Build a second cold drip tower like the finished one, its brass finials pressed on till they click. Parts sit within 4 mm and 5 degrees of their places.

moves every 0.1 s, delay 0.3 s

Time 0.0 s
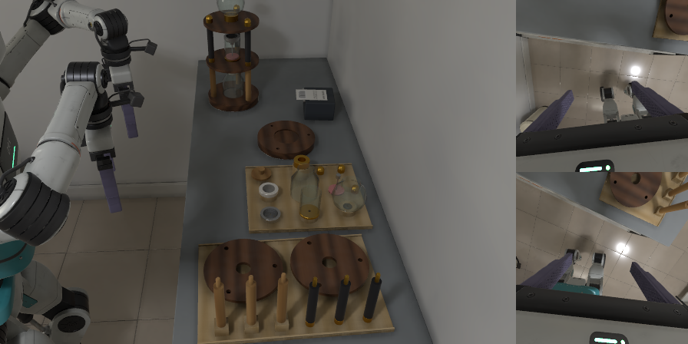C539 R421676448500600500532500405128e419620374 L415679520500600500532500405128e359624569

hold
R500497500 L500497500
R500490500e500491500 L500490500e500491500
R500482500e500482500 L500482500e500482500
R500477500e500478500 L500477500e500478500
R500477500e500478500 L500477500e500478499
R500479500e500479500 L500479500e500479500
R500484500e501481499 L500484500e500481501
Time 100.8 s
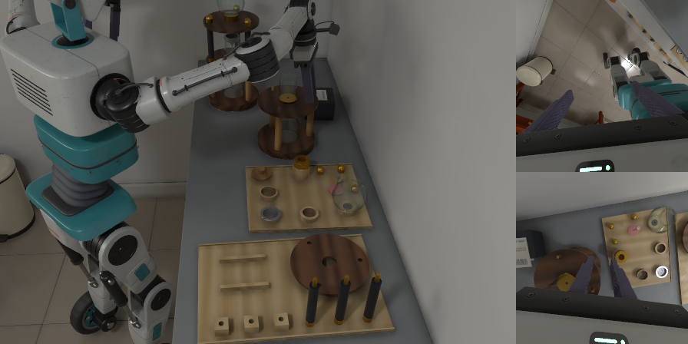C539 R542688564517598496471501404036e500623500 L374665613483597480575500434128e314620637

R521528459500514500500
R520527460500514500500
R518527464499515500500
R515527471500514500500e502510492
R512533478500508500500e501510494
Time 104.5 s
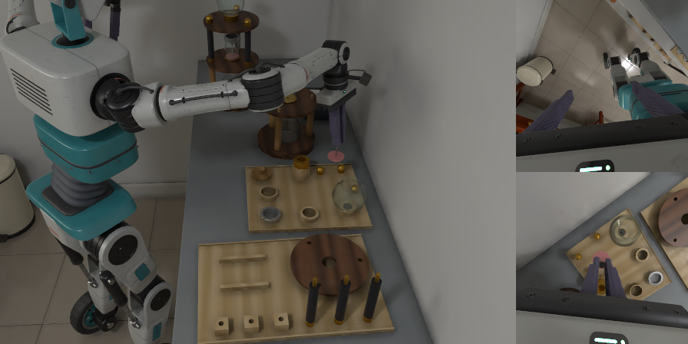C539 R558702534513598489438500422013e503632481 L374665613483597480575500434128e314620638

R479470541500487500500
R479470540500486500500
R479470539500486500500
R479470540501487500500
R479471540501487500500
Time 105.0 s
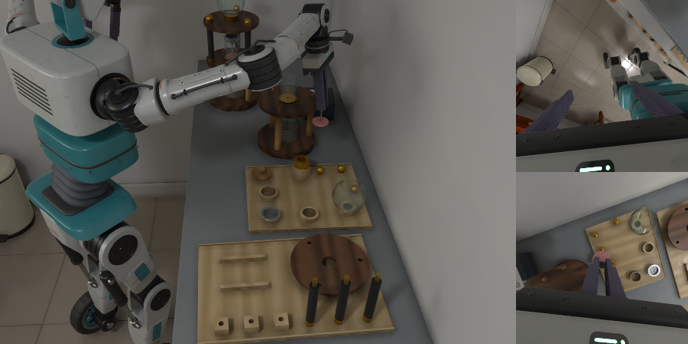C539 R547685555516598492460499408013e501625492 L374665613483597480575500434128e314620638

R479471540500486500500
R479471540500486500500
R480472538500486500500
R482477535500486500500
R484493531501489500500
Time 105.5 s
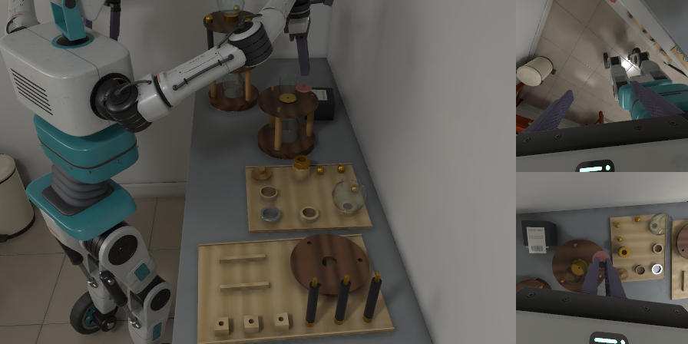C539 R535669577517598497486500401013e496618509 L374665613483597480575500434128e314620638

R486509526501493500500e492501517
R492517515
R498517506500499500500
R500511501
hold
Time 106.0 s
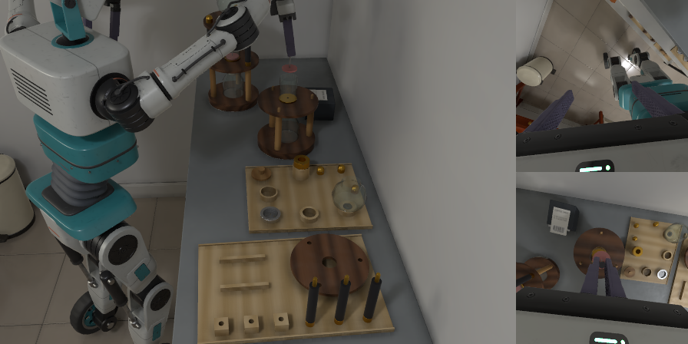C539 R526664593517599501506500400013e488615524 L374665613483597480575500434128e314620638

hold
hold
R501504499
R502508500500500499500
R502509500
R501507500
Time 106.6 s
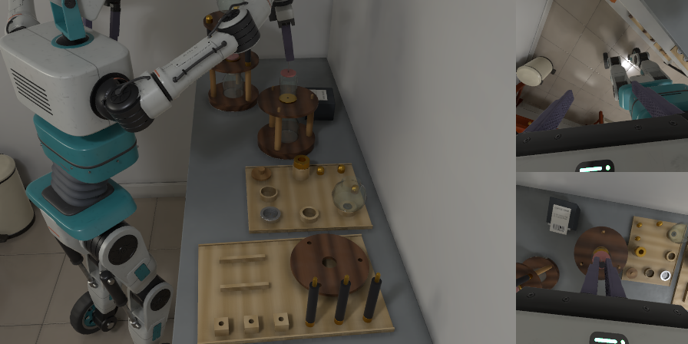C539 R525668594517599501506500400013e488617524 L374665613483597480575500434128e314620638

R500507500
R500507500
R500505500
hold
hold
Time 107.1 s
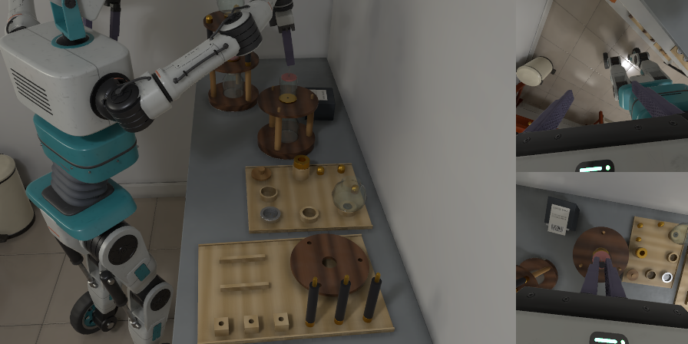C539 R526672594518598501506500400013e490618523 L374665613483597480575500434128e314620638

R500499500
R500500500
R500506500
R500513500
R500519500
R500523499
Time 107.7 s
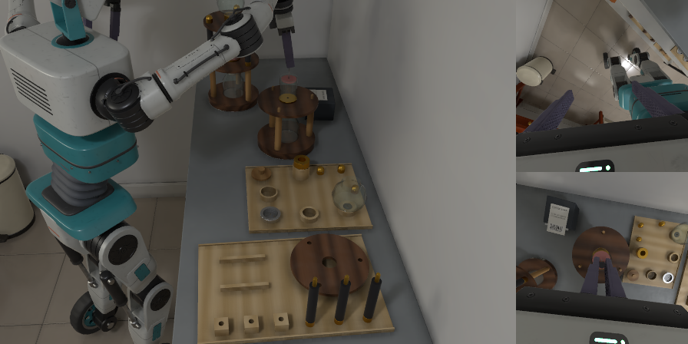C539 R526674594518598501506500400013e490619523 L374665613483597480575500434128e314620638

R500524500
R500522500
R500518500
R500512500
R500506500
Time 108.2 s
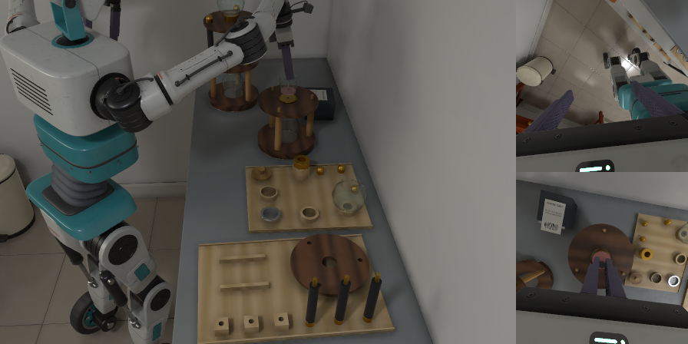C539 R526685594518598501506500400013e493623521 L374665613483597480575500434128e314620638

hold
hold
R500501500500500500510
hold
hold
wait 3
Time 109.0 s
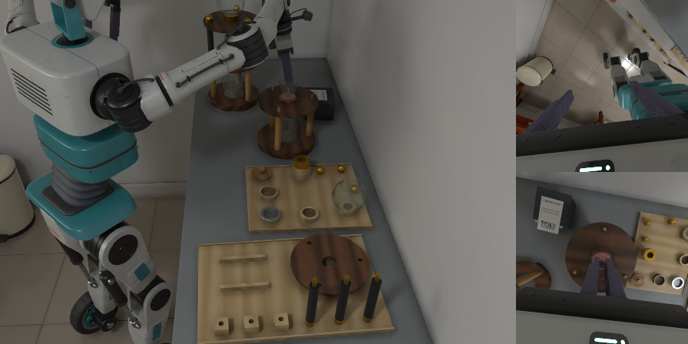C539 R526690594518598501506500400013e494625521 L374665613483597480575500434128e314620638

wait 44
R500496500
R500487500
R500474500
R499462500
R498462494500501500500
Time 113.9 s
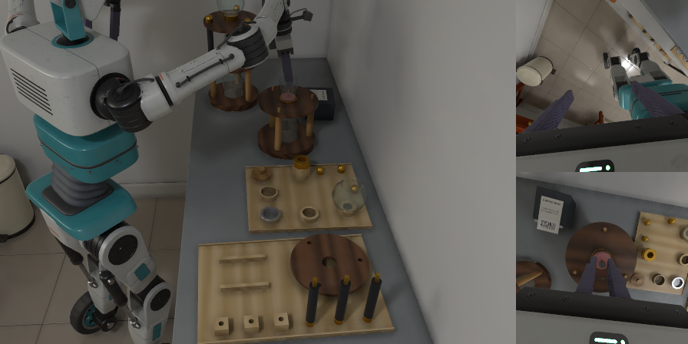C539 R526689594518598501506500400022e494625521 L374665613483597480575500434128e314620638

R496471483500504499500
R493488470499508498540e506486470
R490509459499511497540
R488523454499512496540
R487527452499512496540
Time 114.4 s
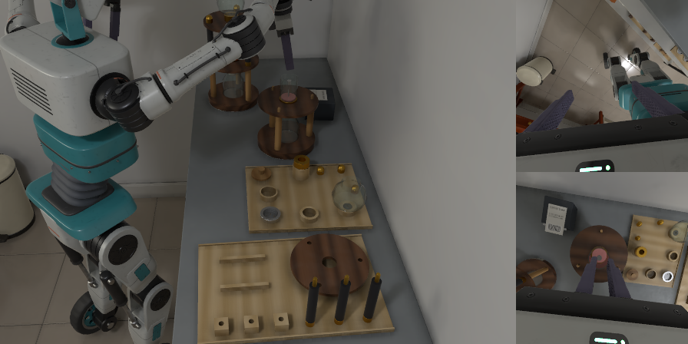C539 R525673591519598501503500400023e492618519 L374665613483597480575500434128e314620638

R487527452498512497538
R487528453498512497500
R488530455498514496500e504508467
R489533457499516496500e503509472
R490536460499514496500e503512477
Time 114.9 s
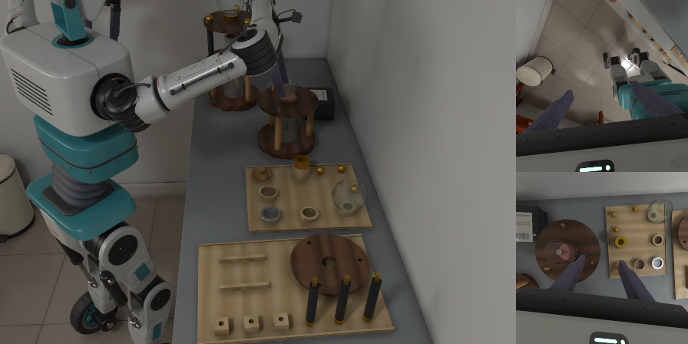C539 R519683566526597495482500402082e498618495 L374665613483597480575500434128e314620638

R491540465498511497500
R492545471499507499500
R493549477
R495550483e505527491
R497549489
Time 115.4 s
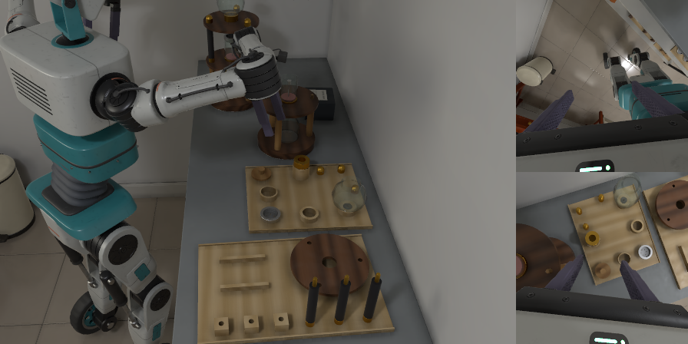C539 R513702543531594486458500409081e501624480 L374665613483597480575500434128e314620638

R498542494
R499530498e503517503
R500517500e502516500
R500507500500500500500e501508500
hold
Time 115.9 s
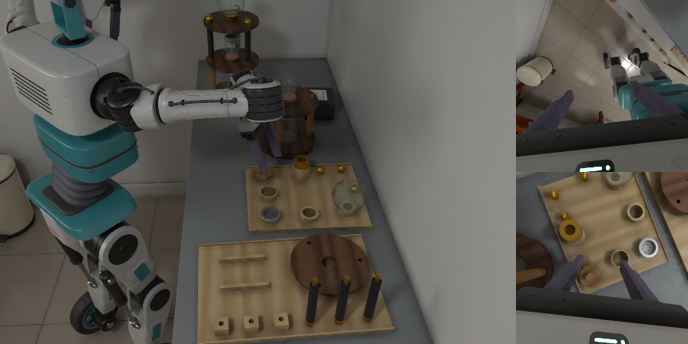C539 R511728535530594485456500410081e503637476 L374665613483597480575500434128e314620638

hold
R500499500
B500500495
B500500482
R500500499 B500500464
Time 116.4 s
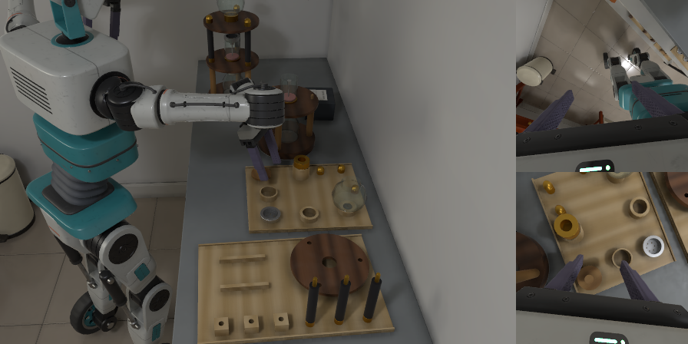C539 R511732535531594485456500410081e504641477 L374665613483597480575500434128e314619638

B500500450
L502500499 B500500442
R500500499 B500500441
L500500500 B500500447
B500500460
